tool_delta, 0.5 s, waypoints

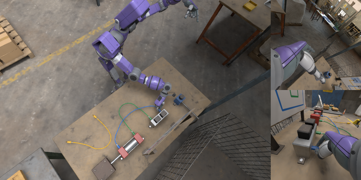R 312 1354 411, 25 90 -37, -82 0 -57, 0, tips 13 52 117, 14 75 126, 7 45 63, -10 43 56. L 497 889 1002, -8 45 -89, -94 -33 -8, 72, tips 15 12 123, 15 -105 124, 6 -44 79, -10 -40 70. Base. Camera 1404, 6 92 40, 100 -6 0

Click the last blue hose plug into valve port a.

R505503499502501498500t505516490i507461486m500500500r500500500 L500498501500500500501t500500500i500500500m500500495r500500496 B500500500
